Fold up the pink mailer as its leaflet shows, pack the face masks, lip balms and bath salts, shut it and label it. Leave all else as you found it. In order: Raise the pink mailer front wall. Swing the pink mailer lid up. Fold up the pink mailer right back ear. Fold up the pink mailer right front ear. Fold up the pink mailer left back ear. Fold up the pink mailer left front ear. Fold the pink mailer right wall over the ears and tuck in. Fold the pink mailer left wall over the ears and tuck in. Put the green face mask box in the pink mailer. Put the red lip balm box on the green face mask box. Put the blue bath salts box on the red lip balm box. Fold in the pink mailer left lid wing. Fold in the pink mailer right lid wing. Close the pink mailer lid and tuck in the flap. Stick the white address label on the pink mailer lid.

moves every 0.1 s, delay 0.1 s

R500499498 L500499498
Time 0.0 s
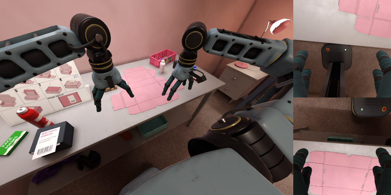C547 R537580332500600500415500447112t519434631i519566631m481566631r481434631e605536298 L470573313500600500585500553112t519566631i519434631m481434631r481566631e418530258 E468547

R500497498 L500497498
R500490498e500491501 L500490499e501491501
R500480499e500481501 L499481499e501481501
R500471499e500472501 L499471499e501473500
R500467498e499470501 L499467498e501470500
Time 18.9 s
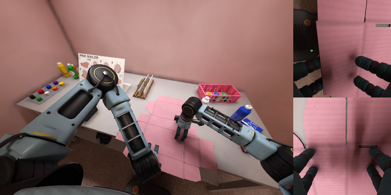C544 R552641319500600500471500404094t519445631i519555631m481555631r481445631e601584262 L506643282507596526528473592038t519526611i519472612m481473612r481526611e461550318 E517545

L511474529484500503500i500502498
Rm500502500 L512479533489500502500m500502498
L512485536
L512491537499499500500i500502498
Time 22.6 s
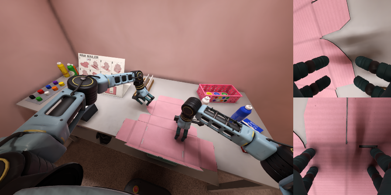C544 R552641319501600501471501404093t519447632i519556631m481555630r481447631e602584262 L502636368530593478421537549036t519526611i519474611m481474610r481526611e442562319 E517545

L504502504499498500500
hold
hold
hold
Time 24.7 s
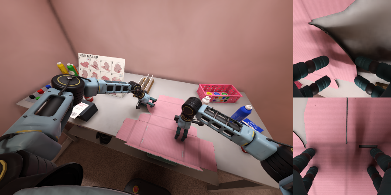C544 R552641319501600500470501405093t519446632i519556631m481555631r481446631e602584262 L509642370547587518419533549036t519526611i519474611m481474610r481528612e430560317 E517545

L509496500505477497500r500497497e504491502
Re498504499 L509497501503475498500e504502501
L506497503500475499500r500499499e502510500
L503497505498476500500e499520499
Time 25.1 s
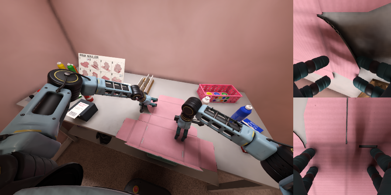C544 R552641319501600500470501405093t519446632i519556631m481555631r481446631e602584262 L510641370544583535411533532037t519527612i519474611m481474610r481525609e430556317 E517545

L501497505497482500500r500501501e497520498
L500498504t500498498r500502502
Lr500504503
hold
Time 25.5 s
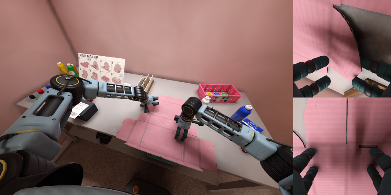C544 R552641319501600500470501405093t519446632i519556631m481555631r481446631e602584261 L511640371536584541407534513038t519528612i519474611m481474610r481523608e430561317 E517545

Lt500497497r500506503
Lr500506504
R501500500500500500500 Lr500507504
Lt500497497r500508505
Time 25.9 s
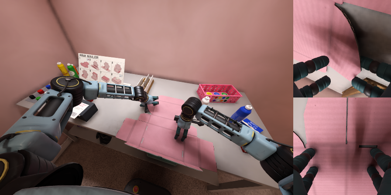C544 R552641319501600500470501405093t519446632i519555631m481555631r481446631e602584262 L510640372536584542407534511037t519527612i519474611m481474610r481523608e429562317 E517545

Lr500509505
hold
R500501498 Lr500510505
Lr500511505
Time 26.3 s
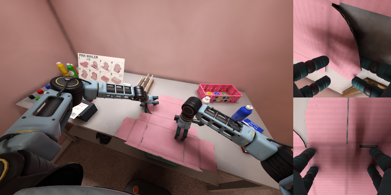C545 R552640319501600501470501405093t519445632i519555631m481555631r481446632e602584260 L510640371536584542407534512037t519527611i519474611m481474610r481523609e429561316 E517545

R500499499500500500500 Lt500496496
Lr500512505
Lr500513505
Lr500514506
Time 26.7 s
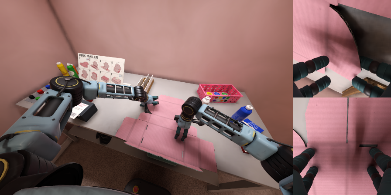C545 R552640319501600501470501405093t519445632i519554632m481555631r481446632e602584261 L510640371536583542407534512037t519527611i519474611m481474610r481523609e429561316 E517545

hold
R500500499 Lt500496496r500515506
hold
R500500499 Lr500516506
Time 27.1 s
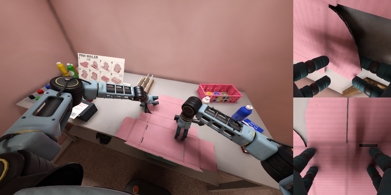C545 R552640319501600501470501405093t519445632i519554632m481555631r481446632e602584261 L510640371536583542407534512037t519527611i519474611m481474610r481524609e429561316 E517545

hold
L500500499498499500500r500517506
Rm500500501r500499500 L499501501488499499500r500518506
Rt500498499i500502499m500501500r500498499 L497502503476498496500t500495495
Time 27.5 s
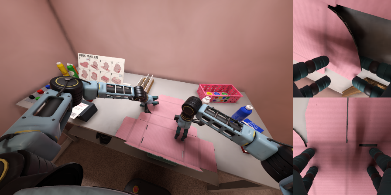C545 R552640319501600501470501405093t519445632i519554632m481554631r481446632e602584261 L510640371536584542407534512037t519527611i519474611m481474610r481524610e429561316 E517545

Ri500503500m500503500r500497500 L497503506466499494500r500519506
Rr500498500 L497503506462499492500r500520507
Rt500499500r500499500 L499501503469500492500r500522508
Rm500502500 L501499500t500493493r500524510
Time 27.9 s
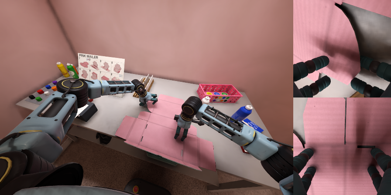C545 R551639319500600501470501405097t519444631i519557631m481556631r481442631e602584261 L509642373540591515409540498039t519529613i519474611m481474610r481521606e432564316 E517545

L505498498491502495500t500496497i500502499m500502499r500508506
L510497497499503495500t500495497i500505498m500505498r500501503
Rm500501499 L514496497502503494500t500492496i500509496m500508496r500497501
R501500499 L516496498504503494500t500491496m500508496r500496501
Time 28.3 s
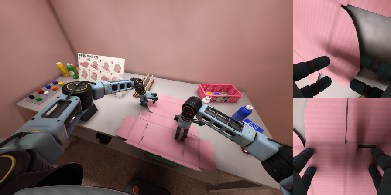C545 R552640319501600501470501405098t519443631i519557631m481558631r481442631e602584260 L511641373546589506411546496037t519530614i519476610m481477609r481519604e435568316 E517545

R500492498499499500500r500501501 L512497499504503495500t500494498i500503499m500503499r500500503
R499483495499499500500 Lt500498499i500498501m500499501r500504504
R496476484m500499500 Lt500501500i500496502m500496503r500506505
R491475470499500500500m500499501 Li500496502m500496502r500507505
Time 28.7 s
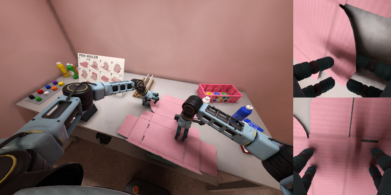C545 R551637318501600500470500404098t519443631i519557631m481558630r481443631e602583261 L514641373551586508414551500029t519525612i519480608m481481608r481515604e435569316 E517545

R485481453 Lt500501499i500496501m500496501
R481491442499501500500 Lt500500499i500497501m500497501r500506504
R483509446r500500499
R488525459 Lt500499499m500498501
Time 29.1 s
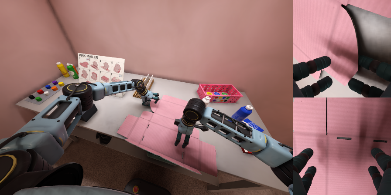C545 R547632305501600500470500405098t519443631i519557631m481557631r481443632e605582257 L515640373551586509414551501037t519529613i519476609m481477609r481518606e435569316 E517545

R493534475 Lr500505503
R497534487 L501498498i500499500
R498524494 L508487495502505493500
R499513497 L516473492504512484500t500498499i500500501m500501500r500504503
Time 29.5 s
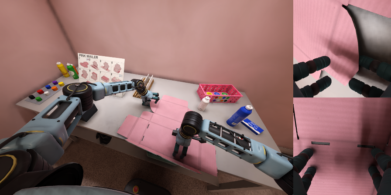C545 R545641297501600500470500405098t519443631i519558631m481557631r481442631e606587253 L515640373551586508414551501038t519530614i519475610m481475610r481518606e435569316 E517545

L519461487505522481500t500496498i500502499m500502499r500503502
Rr500501501 L518455483506529483500t500495498i500503499m500503499r500501502
Ri500500499 L513455479510534488500t500494497i500504498m500504498r500500501
Rt499501501 L507457476513535491500t500495498i500502500m500502499r500502502
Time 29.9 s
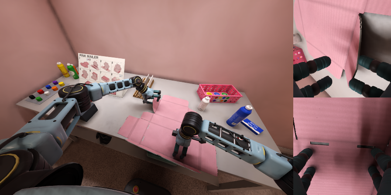C544 R545641298500600499470499405099t519442631i519557631m481557631r481442630e607587253 L520629369566575500426564522036t519529613i519477609m481477609r481518606e432570316 E517545

L502460473516536494500t500497498i500501499r500501502
R500510498500500500500m500501500r500502501 L499463471518536495500t500500498i500495502m500495502r500508504
Rr500503501 L496467469519536497500t500501499
L493469468520535497500
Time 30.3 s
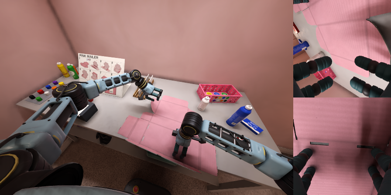C544 R545641298500600500469500405099t519442631i519557631m481557631r481442631e607587253 L521617361568572487446562557033t519526611i519477609m481477609r481522609e429568316 E517545

L490472465520535498500
Rt499502500 L488474462519536499500
Rt499502501i500500501 L485477456519536501500
Rr500504502 L483479452518536502500
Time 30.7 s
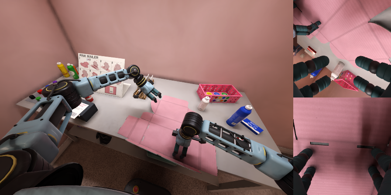C544 R545641298500600500469500405099t519442631i519557630m481557631r481442631e607587253 L518609350564574478473547584036t519526611i519474611m481474611r481526610e424566314 E517545

Rt499502501m500501501r500504501 L481483447518534502500
L480488447516531502500
Rr500504501 L484493459512523501500
Rt499502500 L490496475
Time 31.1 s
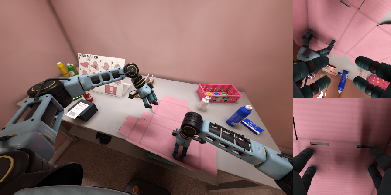C544 R545641298500600500469500405099t519442631i519557631m481557631r481442631e607587253 L512604335554580473504529595036t519526611i519474611m481474611r481526610e417562312 E517545

Rr500504501 L496499489503506501500
hold
hold
Rt500502501m500501500 L500500499
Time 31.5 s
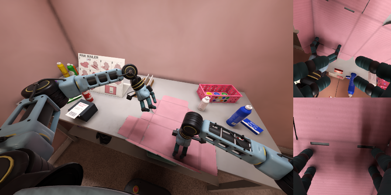C544 R545641298500600500469500405099t518443631i519558631m481557631r481442631e607587253 L510603331551581472512525596036t519526611i519474611m481474611r481526610e414562311 E517545

Rr500505501
R499509498 L500500500500501501500
R499497498t500503501 L503507501505504506500
R500484499500501500500 L506515503510509513500
R507473502501508502500 L509522503515513518500
R517466506503516504500t500501500r500501501 L510525503517515521500
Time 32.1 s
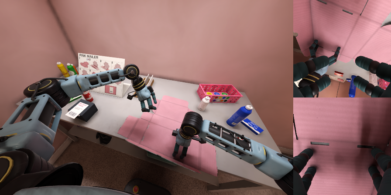C544 R545641298500600500469500405098t518443631i519557631m481557631r481443631e607587253 L510604331548583473513524596036t519526611i519474611m481474611r481526610e417561312 E517545

R526469509504525505500t500498500m500499500r500498500 L510527502519515522500
R530475511505530506500t500498499r500497499 L510527503519515523500
R525484510504524505500r500497499 L510528503519515523500
R515491506502515503500 L509527503519515522500
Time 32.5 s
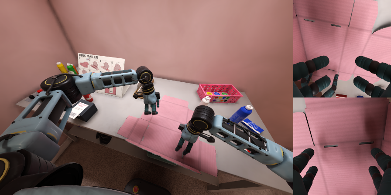C545 R551631300496600504450501414097t518444632i519557631m481558631r481445632e611583249 L513613332522596484526509596036t519526611i519474611m481474611r481526610e428559316 E517545

L507520502514511517500
L503511501509507510500
hold
hold
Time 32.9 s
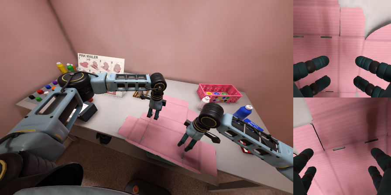C545 R554628302494600506439501421098t518443631i519557631m481557631r481443631e613582247 L515620333501600499538501593036t519526611i519474611m481474611r481526610e439557318 E517545

hold
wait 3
Rt500499500
Rt500497500i500502500m500502500r500497500
Rt500494500i500506500m500506500r500494500
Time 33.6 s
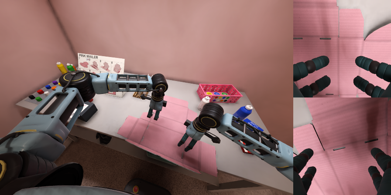C545 R554628302494600506439501421098t518443631i519557631m481557631r481443631e613582247 L515621333500600500539500592036t519526611i519474611m481474611r481526610e440557318 E517545

R500500499t500493500i500508500m500508500r500492500
Rt500494500i500507500m500507500
Rr500496500
hold
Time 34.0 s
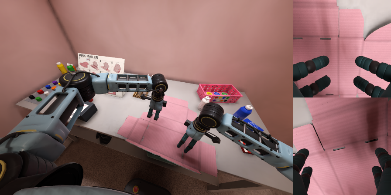C545 R554629302494600506439501421112t518435631i519566631m481566631r481435631e613582247 L515621333500600500539500592036t519526611i519474611m481474611r481526610e440557318 E517545

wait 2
L500500499t500501502i500499502m500498502r500502502
Lt500509511i500491511m500491511r500509511
Lt500522518i500477519m500477519r500523519
Lt500530517i500468518m500469518r500531518
Lt500529510i500473512m500473512r500527512
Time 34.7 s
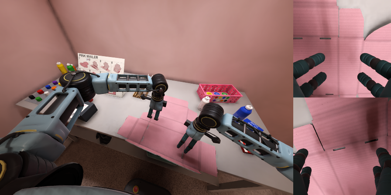C545 R554629302494600506439501421112t518434631i519566631m481566631r481434631e613582247 L515621333500600500539500592065t519541625i519460624m481460624r481540624e440557318 E517545

Li500479503m500479503r500521503
Lt500509500i500489500r500511500
hold
Lm500498500
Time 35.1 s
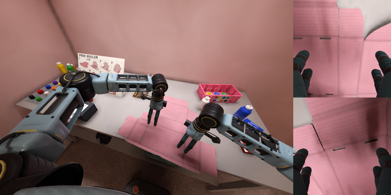C545 R554629302494600506439501421112t518434631i519566631m481566631r481434631e613582247 L515621333500600500539500592112t519565631i519435631m481435631r481565631e440557318 E517545

R501500501500502501500t500511500i500489500m500489500r500511500 Lt500490500i500509500m500506500r500494500
R505500504500507502500t500513500i500488500m500488500r500512500 Li500511500m500506500
R510499508501512503500t500512500m500489500r500511500 Lt500495500i500505500
R513499510501515504500t500511500i500490499m500490499r500511499 Lt500497500i500504500m500505500r500494500
R514499511501516504500t500512496i500490500m500489500r500511500 L499505499i500502500m500505500
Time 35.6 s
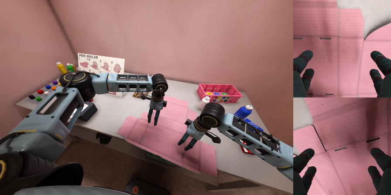C545 R556629303493600506435500424093t518446631i519556632m481556632r481444631e614582246 L515621333500600500539500592098t519556631i519443631m481440631r481560631e440557318 E517545

R514499511501516504500t500512492i500489498m500489497r500511496 L499517499t500494501i500509502m500508502r500492502
R514499511500516504500t500516485i500489491m500489490r500512489 L499529499t500499500i500502500m500502500r500498500e504509500
R514499511500517504500t500515484i500487486m500486485r500515484 L499537499t500495500i500508501m500509501r500490501
R514499511500517504500t500511487i500485483m500485483r500515484 L499538499t500502499i500498499m500499499r500502499
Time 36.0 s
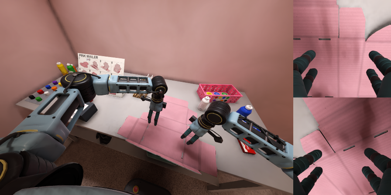C545 R560628307490599509423497436065t518462623i519544629m481543629r481457628e615582244 L515625333500600500539500592090t519553632i519447632m481446632r481553632e440559318 E517545

R514499512501516504500t500504495i500487486m500488487r500512488 L498536499
R514499512501516504500t500502497i500494493m500495494r500505494 L498532499
R514500512500516504500t500501499i500496496m500497496r500503496 L499526499
R514500513500517504500t500502499i500498499m500498499r500501499 L499521499r500501500
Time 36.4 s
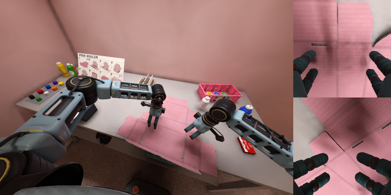C545 R564628310487599511413494451040t518473612i519528613m481528613r481473612e616582242 L515636333500600500539500592092t519555631i519446631m481446631r481554631e441563318 E517545

R514501515499516505500t500505498i500492497m500492497r500507497 L499518499
R515502516499516505500t501500500i500499499m500499499r500500499 L499514499i500499500
R515502517498516505500t500499500r500499500 L499511498
R516504520497516506500
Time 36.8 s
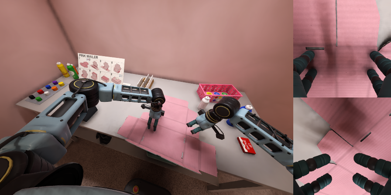C544 R569628315484598512406489467032t519476610i519524611m481524611r481476610e616582243 L515641334500600500539500592094t519555631i519445631m481445631r481555631e442565318 E517545

R516505523496515506500
R516507525495514507500
R516508527494513507500
R516509528493513508500 Lt500500501
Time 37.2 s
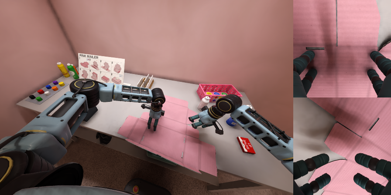C544 R574630322479597511403481483036t518474610i519526611m481526611r481474611e614583246 L515641334500600500539500592094t519555631i519445631m481445631r481555631e443566319 E517545

R516509529493512508500 Lr500499501
R516510530493512508500 Lm500499501
R516510530493512508500 Li500499501
R516510530493512508500
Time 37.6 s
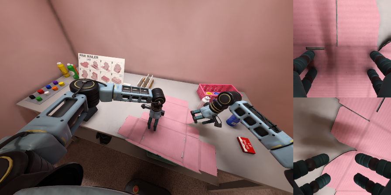C544 R579633331472596507404472498036t518474610i519526611m481526611r481474611e610584252 L515641334500600500539500592094t519555631i519445631m481445631r481555631e443565319 E517545

R516510530493512508500
R513509525494510507500 Li500499500
R508506517
R504503509498503502500
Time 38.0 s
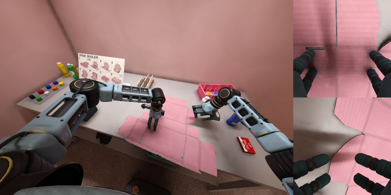C544 R584636339463593503408463512036t518474610i519526611m481526611r481474611e602582261 L515641334500600500539500592093t519555631i519445631m481445631r481555631e443565318 E517545

hold
hold
hold
R500500500
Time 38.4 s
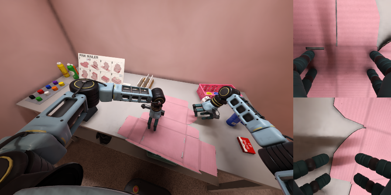C544 R585637342462592503409462515036t518474610i519526611m481526611r481474611e600581264 L515641334500600500539500592093t519555631i519445631m481445631r481555631e443565318 E517545

Lt500500499
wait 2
R500501501 Li500499500
Lr500499500
hold
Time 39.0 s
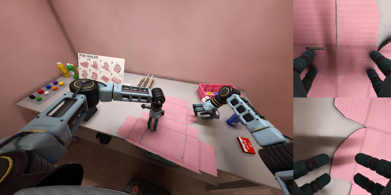C544 R585637342462592503409462515036t518474610i519526611m481526611r481474611e600581264 L515641334501600500539500592094t519555631i519445631m481445631r481555631e443565318 E517545

R500500500 Lt500501501m500500499
hold
hold
R498510501500500499500 Lr500499500
